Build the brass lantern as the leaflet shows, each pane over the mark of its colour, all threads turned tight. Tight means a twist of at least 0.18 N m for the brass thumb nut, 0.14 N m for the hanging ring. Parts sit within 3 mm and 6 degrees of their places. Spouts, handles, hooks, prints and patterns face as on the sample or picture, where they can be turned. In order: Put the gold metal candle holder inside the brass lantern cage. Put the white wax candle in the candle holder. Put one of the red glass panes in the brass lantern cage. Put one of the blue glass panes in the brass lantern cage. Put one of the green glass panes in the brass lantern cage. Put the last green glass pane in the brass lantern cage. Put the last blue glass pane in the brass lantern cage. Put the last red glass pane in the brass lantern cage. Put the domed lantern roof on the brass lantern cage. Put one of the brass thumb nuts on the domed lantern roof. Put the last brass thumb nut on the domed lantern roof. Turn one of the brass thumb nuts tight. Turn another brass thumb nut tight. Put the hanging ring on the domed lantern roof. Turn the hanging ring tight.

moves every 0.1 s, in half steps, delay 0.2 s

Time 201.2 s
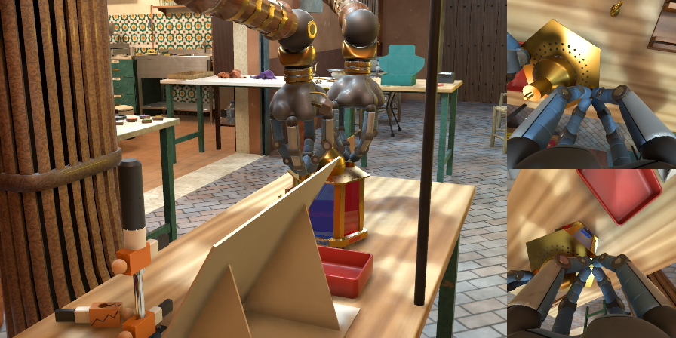C514 R524576543507600506402505520009t500486679i514500679m500514679r486500679e452472467 L553575570494600494440501580009t500514679i514500678m500486679r486499679e542470672

R498512500500478500500 L496510499
R498512500502528502500e501516506 L496510499498528498500r500501500e503498486
R498510502506570503500e493530503 L496510499497572495500i500500501e503490484
R500510502507592505500e487542502 L496508497495592495500r499501501e503492484
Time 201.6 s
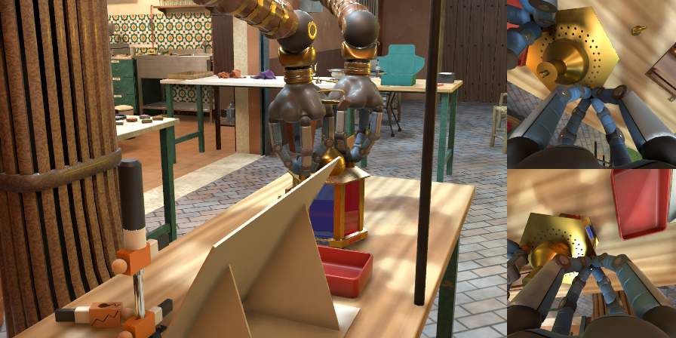C514 R524576543507600505401506509008t500486679i514498678m501514678r485500679e453471467 L553576570494600493431501572009t500514679i514499678m499486679r486500678e542471672

R500510502507596505500i500503501e485546503 L496508499495596495500i501502501e502494488
R500510502507596505500i500504501m497501501e485546503 L498510502493596495500e502494490
R499510504507598505500i501505501m495500500r502497499e483548505 L498510502493598495500i502504502r500496501e502494490
R497510504507598505500i501507501e482550507 L498510502493598493500i502506502r501495501e502496488
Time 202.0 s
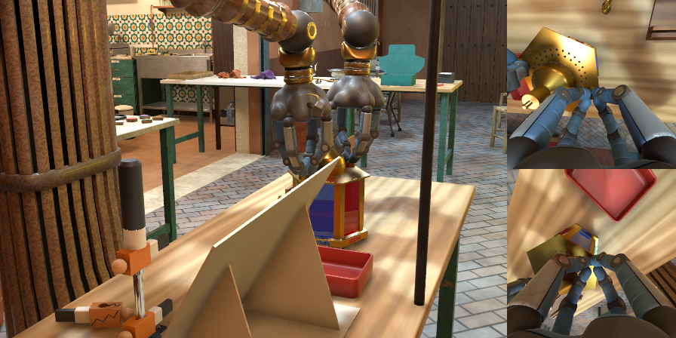C514 R524576543507600506424501564010t500485679i513496678m504515679r484502679e450478467 L553576569493600493485506599010t500514679i513496678m500485679r485504679e543468670

R499510504507598505500m493500500r502496499e482550507 L498510502493596493500i503506502r501494500e502498488
R500508502507598505500i502507501m492500501e484550509 L500510502495596493500r500494500e502498490
R500508502507596505500t500501500r503497499e484550511 L500510502495598493500i504507502r500495500e500498490
R499510504507596505500m495499500e483550515 L502510502493598495500i505508502e502496490
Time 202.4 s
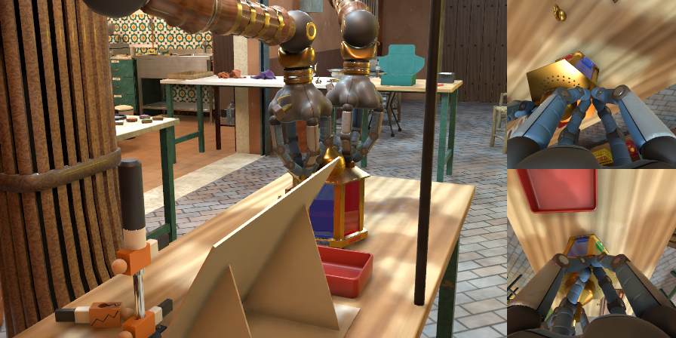C514 R524576543507600506485495599011t500485679i514498679m501515679r484501679e446487467 L553576569493600494553509584009t500514679i512497678m499485679r485500680e543466669

R499510504507598505500i502508501e483552517 L502510502493596495500r501498499e501498492
R500510502507598505500e482552519 L502510500493596493500i506508503r501501499e501500492
R498510502507596505500m502499500r503497499e482552521 L502510502493598493500i506509503r500502499e501498492
R497510504507596507500i501506501m503499499e483554523 L502510502493598493500t500501501r500503500e501498492
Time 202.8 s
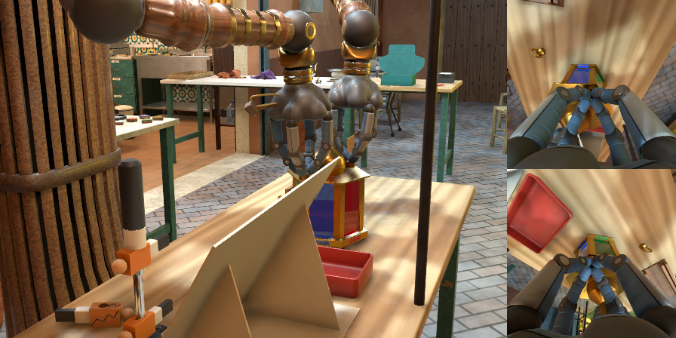C514 R524576543507600506560491579010t500486679i515500679m497515680r486501679e442497470 L553576569493600494598508520009t500514679i512498677m500485679r486498679e544464668

R499510504507598507500m503499499r502496498e483554527 L502510500493596493500i507510504e503500494
R497510504507598507500e480554529 L502510500493596495500t500501501i508511505e501502492
R497510504507596505500i500501500r501495499e480554531 L500510498493598495500t500502501i509510505e499502492
R497510504507592505500t500498501i499500500e482552531 L500510498491594494500i510511505e501502494
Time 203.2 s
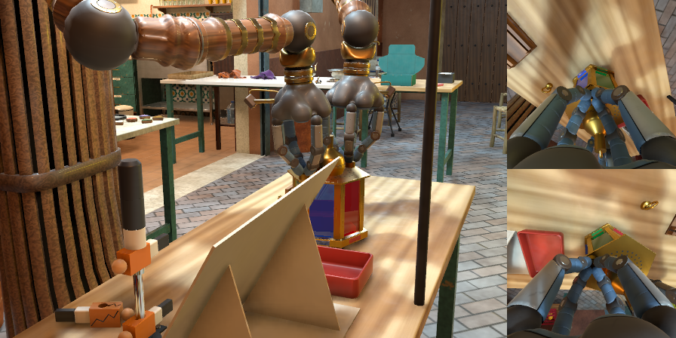C514 R524576543507600506595492529008t500487678i516504679m500515679r487500678e438507474 L553576570493600494591504459009t500513679i511498677m499485679r485500679e544462668

R497510504504562503500i499499500r500499501 L500510498494562497500
Rt500496502i498498500r500500501 L503510496496524497500i511512506
R497510504500506500500i498498500m500499500
R497510504i498497500r499500501 L500510498i512511506
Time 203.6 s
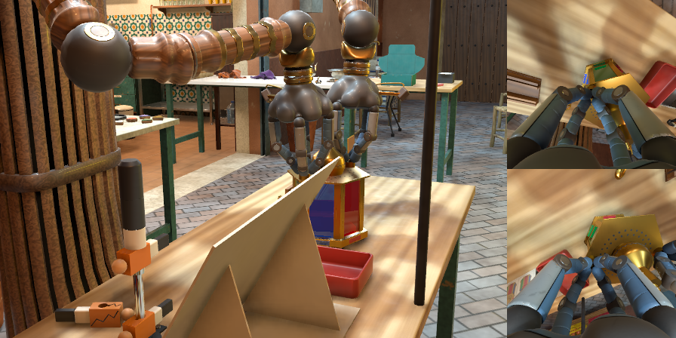C514 R524576543507600506599494485007t500488678i515503680m500515679r487499678e435514478 L553576570493600494564500423010t500515679i511500677m500485679r485500679e544461667

Rt500496503i498497499 Lt500499499i513510506
R498502502t500496503 L498502500i514510506
R498494502t500495503i498496499 L498496498i515510507
R496494501i499498499 L502496498500502500500i514508506
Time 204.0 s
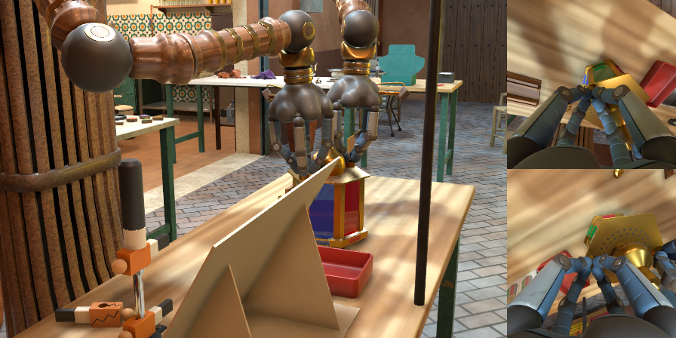C514 R524576543507600506599494485008t500486679i514500679m500514679r486499679e435514478 L553575569494600494564499423010t500515679i513503678m500485679r485500679e544460667

R494496499t500498500i500500499 L504500501i512505505
Rt500502499i501501500r500501500 Li501497500
Rt500503499 L498500502i492492496
Rt500502499 Li491492496
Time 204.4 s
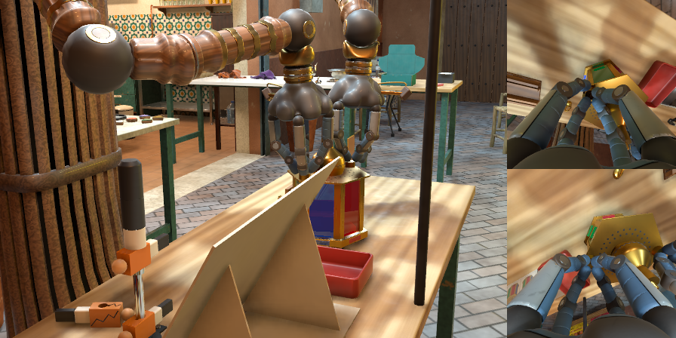C514 R524575543507600506599494484011t500483680i513500679m500514679r485500679e435514478 L554575569493600494564500423009t500514679i524508683m500486679r485500679e544460667

R498500500t500501499 Li493496497
hold
Li498499499
hold
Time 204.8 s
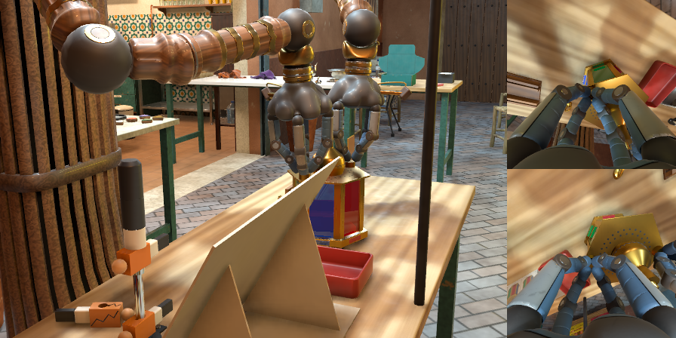C514 R524575543507600506599494484009t500486679i514500679m500514679r485500679e435514478 L554575569493600494564500423008t500514679i514500679m500486679r485500679e544460667

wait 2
R498500500498460498500 L498500500504460503500
R498500500495422495500e519456475 L498500500505420505500e499510496
R498498500493408495500 L498500500505408505500
R498498502493406495500 L498500500507406505500e499510496
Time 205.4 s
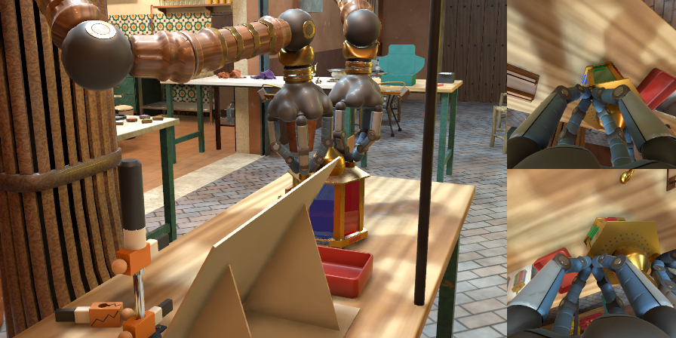C514 R524576543507600506597492521009t500486679i514500679m500514679r485500679e437510475 L554575569493600494588503452008t500514678i514500679m501486679r485500679e544461667

R498498502495406495500 L498500500507406505500
R496498499495406495500 L498498500505406505500e499510496
R496498499493406495500 L496498499505406505500
R498498500493406495500e523452486 L496498499507406505500e499510494
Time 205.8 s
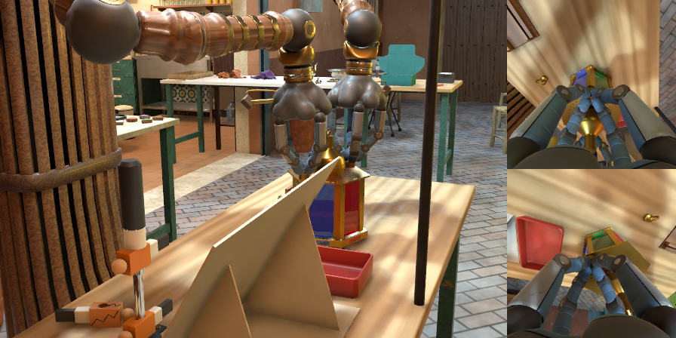C514 R524575543507600506566491575009t500486679i514500679m500514679r485500679e441499471 L554576569493600494599508512008t500514678i515500679m501486679r485500679e544462668

R498498502495406495500 L496500499507406505500
R498498500495406495500 L498500500507406505500e499510496
R498500500493406495500 L496500499505406505500i497498499
R498498500493408495500e521456496 L498498498505408505500e499512496
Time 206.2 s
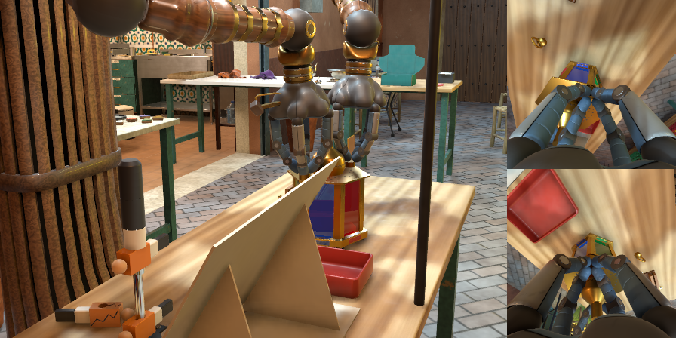C514 R524575544507600506492495599009t500486679i514500679m500514679r485500679e445489468 L554576570493600494559509580008t500514678i516501680m500486679r485500679e544464669

R496498499495408495500 L498498500505408505500
R498498500495406495500 L498498500507406505500i497499498e499510496
R498500500493406493500e518462499 L498498500507406507500i495497497
R498498500493406493500 L500498500507406505500
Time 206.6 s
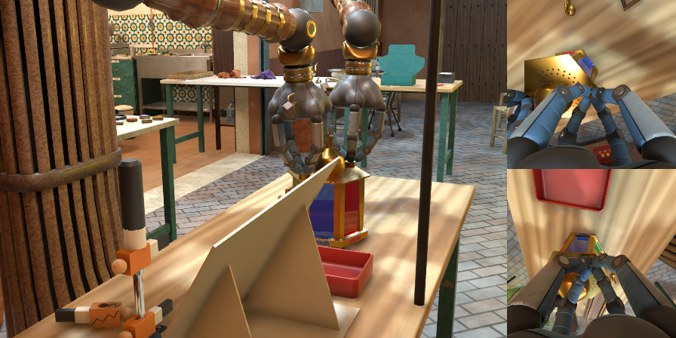C514 R524575544507600506429501570009t500486679i514500679m500514679r485500679e449480466 L554576569493600494493505600008t500514678i516501680m500486679r485500679e543466669

R498498500493406495500 L500500500505406505500e498514500
R496498501495406495500 L496500501505406505500i500501500
R498498502495416495500e515472505 L496500501505414505500i501501501
R498506500496450497500 L496506499504450503500
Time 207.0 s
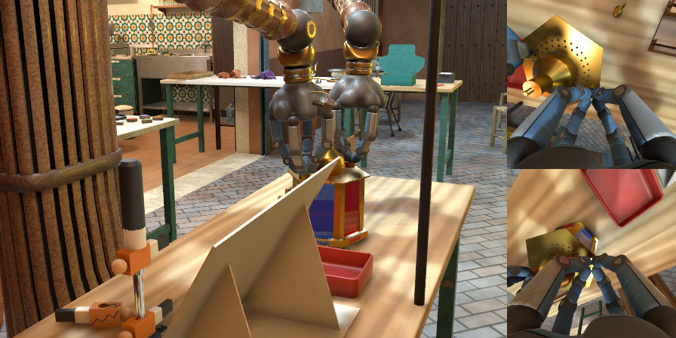C514 R524576543507600506401506515009t500486679i514500679m500514679r485500679e452473466 L554576569493600494436500577009t500514679i513499678m500486679r485500679e543468670

R498512500500492500500 L498510500500492500500i501500501
R498510500504542503500 L498512500498542498500
R500510500506578503500m501501500 L498512500495578495500i502500501e503498486
R500510502507594505500e487542502 L498512500495592495500e503492486
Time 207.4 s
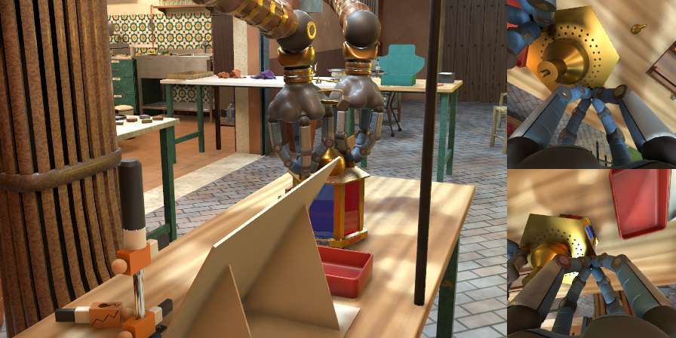C514 R524576543507600506401506514008t500486679i514498679m501513678r485500679e453472467 L554576569493600494435500576009t500514679i512499678m500486679r485501679e543469670

R500508502507596505500m499502501e485542503 L498510502495596493500r501498500e502496488
R498508502507596505500i501504500m497502501r501498499e485544503 L500510502493598493500t500500501i503503502e500496490
R498508502507596505500i501505501r502497499e483546505 L500512502493596495500i504504502r502497499e502498490
R498508502507596505500i501506501m496500501r502496499e482548507 L500512502493596495500r501496499e502500490
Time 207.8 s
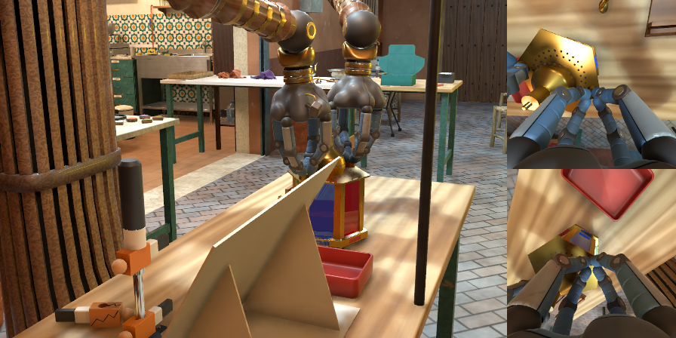C514 R524576543507600506433501574010t500485679i513497678m503514679r484503680e449479467 L554576569493600494499506600009t500513678i513497678m500485679r485503679e543466669

R500508502507596505500i501505501m495501501r503497499e484548509 L500512500493598493500e502500490
R500508502507592505500r502497499e484546509 L502512500493592493500t500502501i504506503r501498500e502500490
R500508502505562505500m496500500r503497498 L502512502495560495500i505507503r500500501
R500508502502526502500i501506501 L502512500498524498500t500503501r500501500
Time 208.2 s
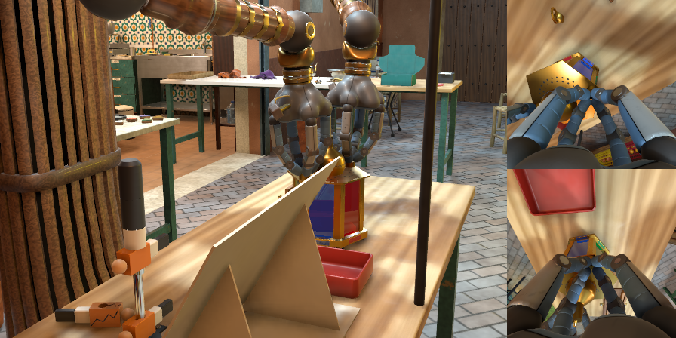C514 R524576543507600506493494600010t500486679i514498679m500515679r484501680e446488467 L553576569493600494560509579008t500513679i513497678m500485679r486499679e544464668

Rr504497498 Li505508503
Ri501507501
R500510502 L504514503498504498500i506508503
R500512502500510500500i501508501m498499500r505498498 L504518503498512498500t500502501i506509503
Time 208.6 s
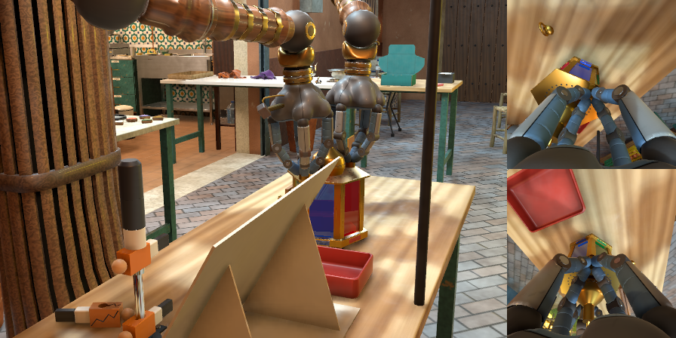C514 R524576543507600506498494600010t500486679i514498679m499515679r484500679e445489468 L553576569493600495564509577009t500514679i513498678m500485679r486500678e544464667

R500518502502520500500 L502522502498520498500
R500522502502524500500 L502526502496524497500i506510504
R502526502502528502500i502509501m498499499r506499497 L502530502496528497500
R502528502503552505500 L502532502496552497500i506510504e499510492
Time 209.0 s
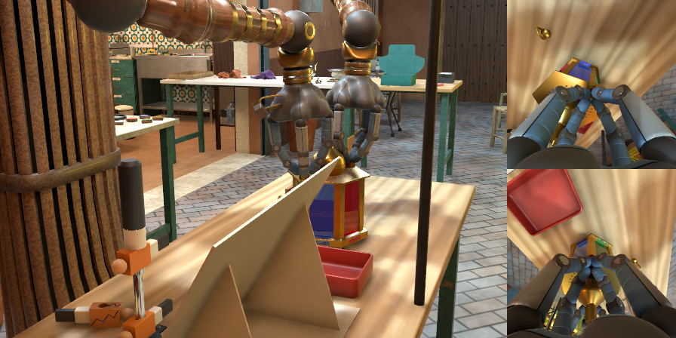C514 R524576543508600506508493599010t500486679i514498679m499515679r484499680e444491468 L553576569493600494572509569009t500514679i513498678m500485679r486500678e544464667

R502528502505580505500m498498499 L502532502495580495500i507511505e499506492
R500526502507594507500i501510501r506498497 L502530502493594495500t500502502i508513505e499508496
R500526502507596507500 L502530500493596495500r501500500e499510496
R500526502507598507500m497497499r507497498 L502532500491598494500i510514505e499512496
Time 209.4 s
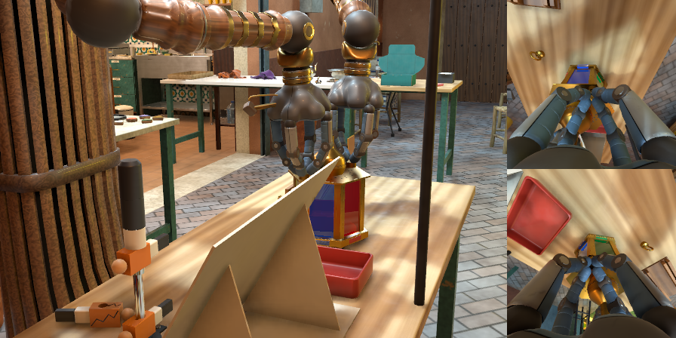C514 R524576544508600506556491582010t500486679i515499678m501516679r485501679e441499471 L553576569493600495597508525010t500514679i511496677m499485679r485500679e544463666

R500526500507598507500i501509501m496497499 L500530500491598496500t500502502i511516506e499512496
R500526500507598507500r506494498 L498530500493598497500i513516506e499510494
R498526502507598507500i500508501m496497499r505493498 L494530497493598495500i515516507r503498499e499510492
R498526500507588507500t500501500 L493530497494590497500i516516507
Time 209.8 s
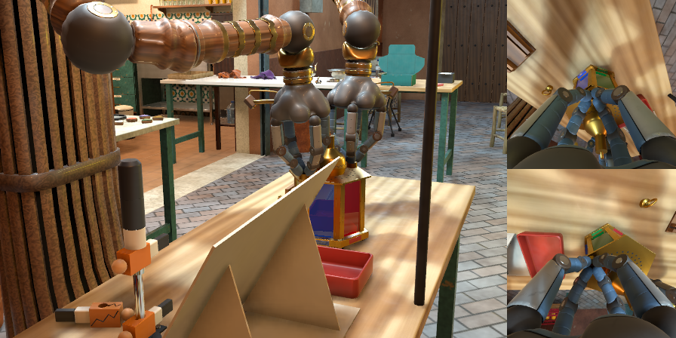C514 R524576544508599506598491517010t500486679i516501679m501515679r487505679e437509475 L554576570494600494585502448009t500513678i509498676m499484680r484503680e544461666

R498526500503554505500i499508501m497498499r505491498 L493530497496556499500t500504502i517516507r504496498
Rt500500501i499507501m497498499r504490499 Li518517508r505494498
R498526502500506502500m498499499r503489499 Lt500504502i519516508r505493497
Rt500499501i499504500m499500500r503489499 L492528499i520515508
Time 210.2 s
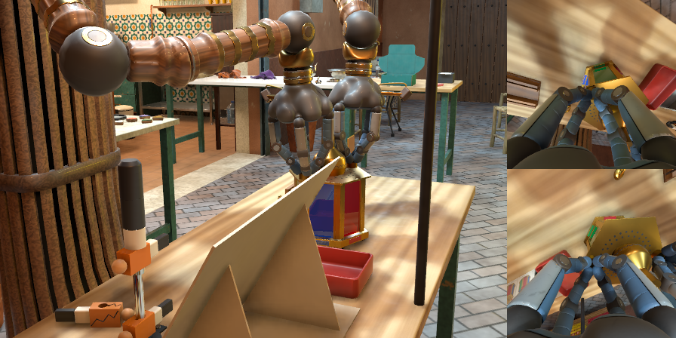C514 R524576544508599506599493485008t500487679i515504680m500514679r488504678e435516479 L555576569494600494565499424009t500513679i509500676m499485679r484504680e545461666

Ri499503500r502489499 Lt500504502i521515509r506492497
R498522502t500498501i498502499r502489499 L493524495501504504500t500504502i522515509
R495516503497502504500i498501500 L495518495i523515509
R495506503i498500499r501490500e506494501 L495510495501504504500t500504502i524515510r506498497
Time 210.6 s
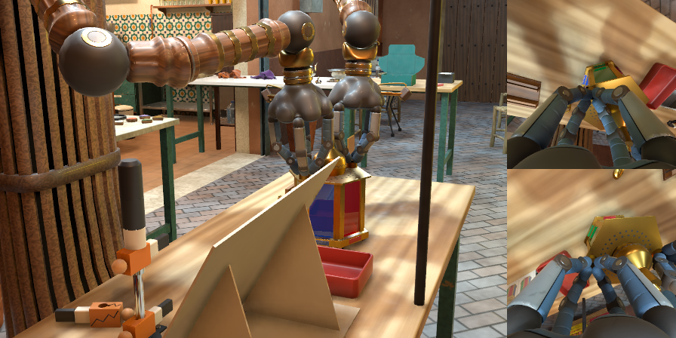C514 R524576544508600506599494485008t500487679i515505680m500515679r488501678e435516479 L554576569494600494565499424009t500514679i510500676m500485679r484498679e545461666

R490496498t500498501i498499499 L502500500i524514510r506499497
R471486482i498498499r500494500 L523490517r504501498
R457478470t500502499r499500500 L537486531t500498499i522510508r499503500
R464480475500502500500i492497496r499503500 L522484524i492492497r498503501e499492514
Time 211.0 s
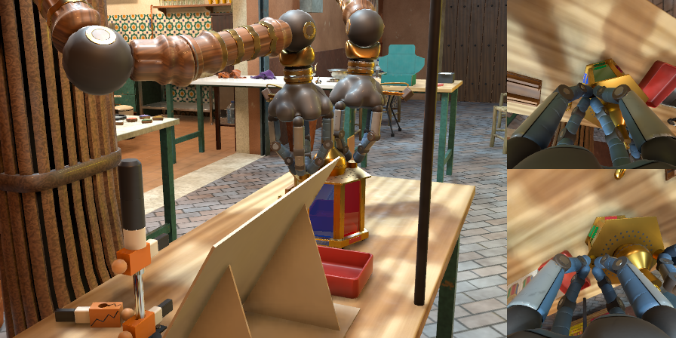C514 R523575542506600506599495485014t500483680i520507682m500517680r487494679e434515478 L557575570492600495564501423013t500518681i528513685m501485679r488497678e545460667

Ri497496498r499504500 Lt500497498i483489493
Ri500496499r499504500 Lt500498499i484489494
Ri501497500
L500502500i496497499
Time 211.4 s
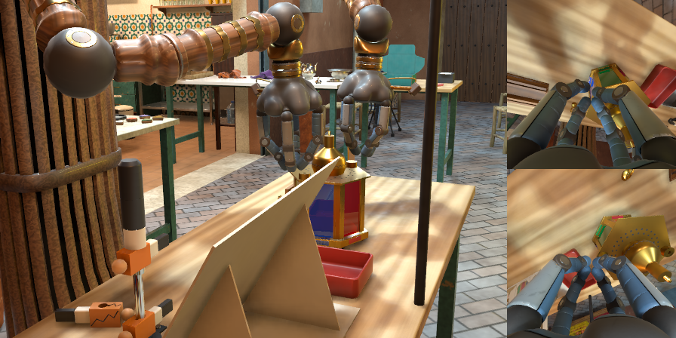C514 R518573539507600506599494484010t500485679i513501679m499515679r486499679e429515475 L560573573492600495563501423009t500514679i518503681m500485679r487500678e544458670

Li498499499
R498502500 Li499499499
L498500502
hold
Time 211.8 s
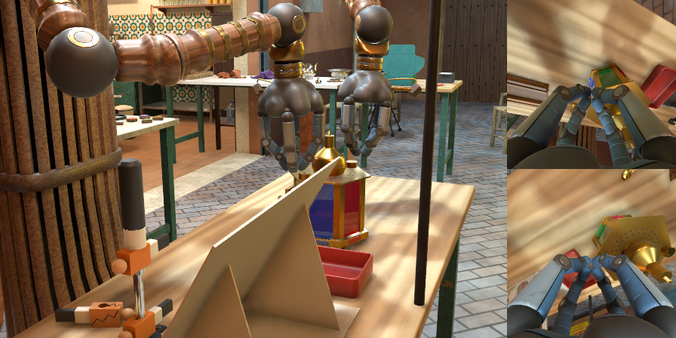C514 R519573539506600506599495484009t500486679i514500679m499515679r486500679e430515475 L560573573492600495563501423009t500514679i514500679m500485679r487500678e544458670

L498500500
hold
Lt500501500r499500501
R492488497t500494500i506500500m501505500r494500500 L501494508500492500500t500506500i506500500m500494500r493500501
R482470487t500489500i512500500m501511500r489500500 L504484523500482500500t500512500i512500500m500489500r488500500
R461462466498500502500t500486500i515500500m500514500r486500500e475484471 L504480543500466498500t500516500i516500500m500484500r484500500
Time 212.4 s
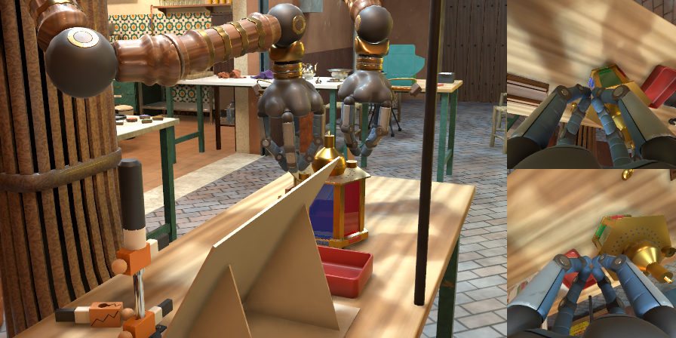C514 R518573539506600506599495484010t500486679i514500679m500515679r486500679e429515475 L560573574492600495564501423010t500515679i514500679m500485679r486500679e544458670

R436464441497500504500m500511500e447484456 L499486563502452498500t500515500i517500500m500483500r483500500
R415472421497500504500e422490451 L485498572502444498500t500510500
R407480411497500504500e405492452 L468508571502440498500e487492561
R403484409497500506500e400488457 L454518563502440498500e486500552
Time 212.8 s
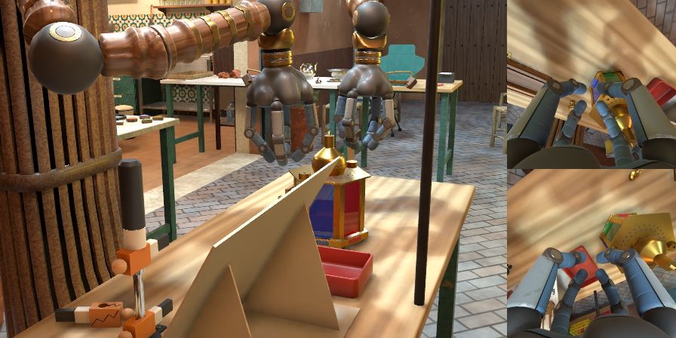C514 R506565527505600504599495484038t500471679i529500678m500529679r472500679e417513466 L560571586495600493586501449048t500534679i533500678m500467678r467500679e543455683

R403488409497500508500r499500500e397484461 L447526555504440499500e486512542
R405494411e396482467 L440534548504440501500e487524536
R409496412497500506500e397480473 L437536541504440501500
R422496427497500506500e416460468 L435538531504440501500
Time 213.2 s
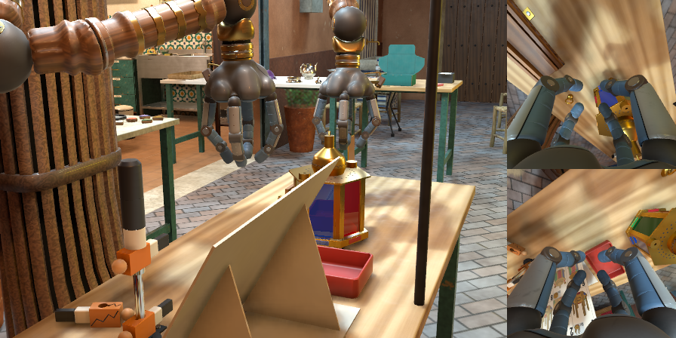C514 R488562510503600502599497484040t500470679i530500679m500530679r471500679e393510458 L551575598499600494599500487052t500536679i536500678m500464679r464500679e539456694

R441498446497500506500e446442463 L434540526504440501500
R463500467e472458474 L432542518504440501500
L433544512504440501500
L433544502504440503500
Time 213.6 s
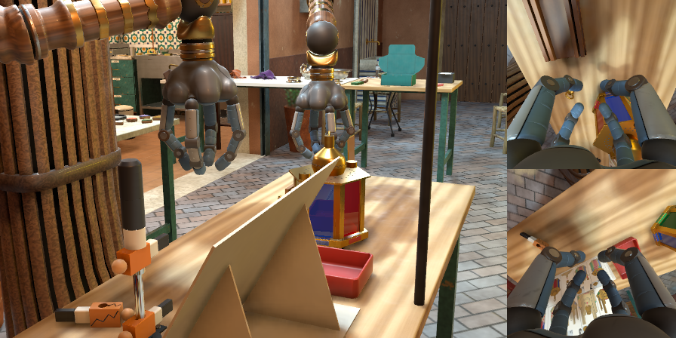C514 R473562496501600500599499484040t500470679i530500679m500530679r470500679e378501452 L537583604501600496595500532052t500536679i536500678m500464679r464500679e536466700

L432544493502440502500
L434544482502442500500
L441540469504442501500
L454532465502450502500
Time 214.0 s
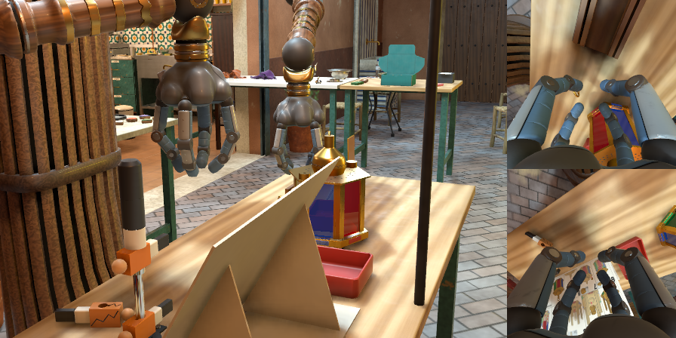C514 R472562495500600500599500484040t500470679i530500679m500530679r470500679e378501451 L521595603501600498567501574052t500536679i536500678m500464679r464500679e531483699

R498500500 L467524468502462502500
L482514478502476500500
L492504490
L498500500
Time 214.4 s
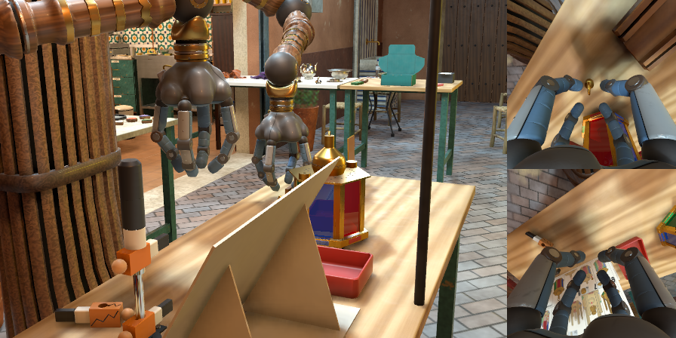C514 R472562495500600500599500484040t500470679i530500679m500530679r470500679e378501451 L514600596500600500542500591052t500536679i536500678m500464679r464500679e527496694

L500498502498500500500
hold
hold
hold
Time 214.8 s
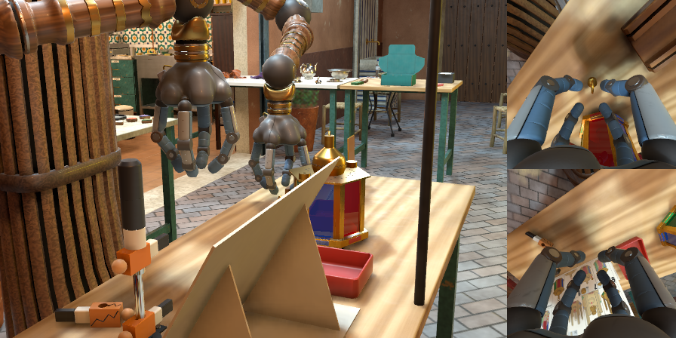C514 R472562495500600500599500484040t500470679i530500679m500530679r470500679e378501451 L514600596500600500541500591052t500536679i536500678m500464679r464500679e527497694

hold
hold
R498496502
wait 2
L498502502t500499500
L499520504500502500500t500495500i496500500m500505500r505500500
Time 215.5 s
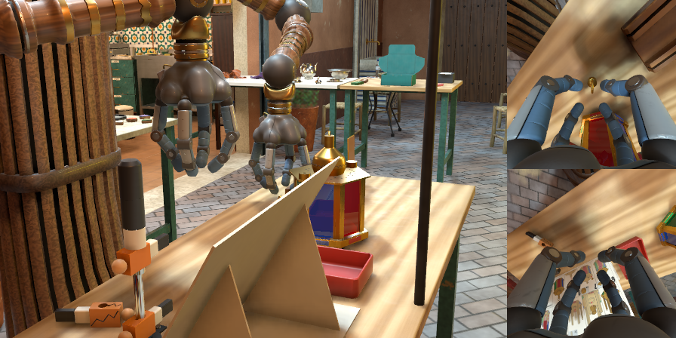C514 R472561495500600500599500484040t500470679i530500679m500530679r470500679e378501451 L514600596500600500541500591052t500536679i536500678m500464679r464500679e527497694

L499542504500504500500
L501554504t500495500i496500500m500505500r505500500
L500558502t500495500i496500500m500505500r505500500
L498550502t500495500i496500500m500505500r505500500
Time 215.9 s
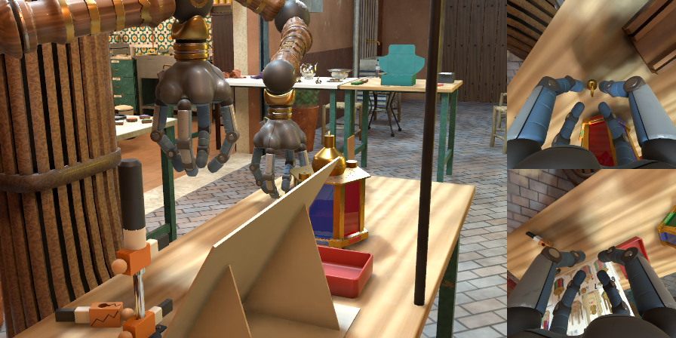C514 R472562495500600500599500484040t500470679i530500679m500530679r470500679e378501451 L514606596500600500543500590044t500531679i533500678m500468679r468500679e526500693

L498534502t500495500i496500500m500505500r505500500
L498518502t500495500i496500500m500505500r505500500
Lt500495500i496500500m500505500r505500500
Lt500495500i496500500m500505500r505500500
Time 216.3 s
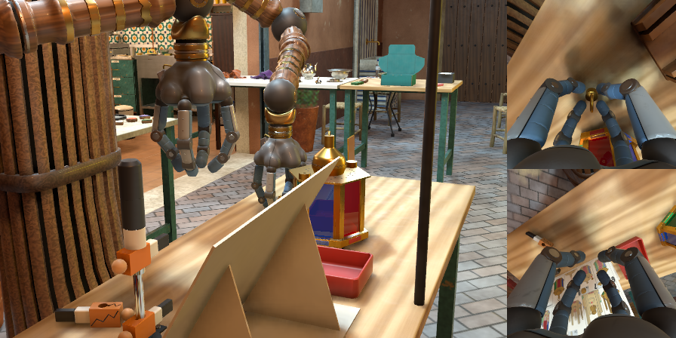C514 R472562495500600500599500484040t500470679i530500679m500530679r470500679e378501451 L514616596500600500543500590032t500525679i528500679m500473679r474500679e524504691

Lt500495500i496500500m500505500r506500500
Lt500497500i495500500m500506500r506500500
L500500502t500500499i495500500m500501499r501500499
L499496504i495500500m499500499
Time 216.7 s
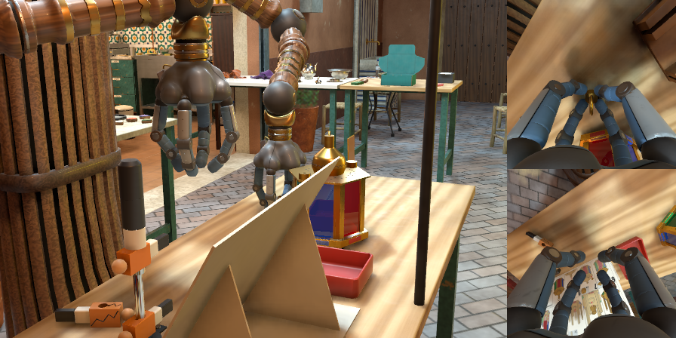C514 R472562495500600500599500484040t500470679i530500679m500530679r470500679e378501451 L514616596500600500543500590022t500520680i523500679m501478680r479500680e524504691

L499470504t500496498i498500498m499506497r506500497
L500438500500494500500t500491496i492500495m500513494r514500494
R497498504 L500418498500474500500t500489495i489500493m500516492r517500492
L503412494500452500500t500488495i487500493m499517492r517500492e497492516
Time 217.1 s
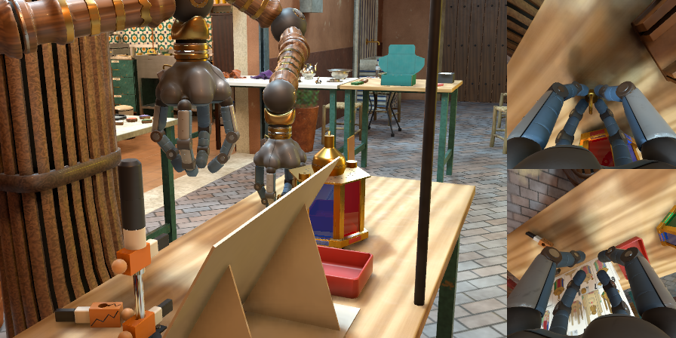C514 R472562495500600500599500484040t500470679i530500679m500530679r470500679e378501451 L514612596500600500542500591022t500520679i521500679m500479679r479500679e525501693

L506412487500442500500t500488494i485500492m498518491r518500491e497500508
L512412482502440500500t500487493i483500491m498520490r519501490
L515414474502440502500m498520489
L520416469500440500500
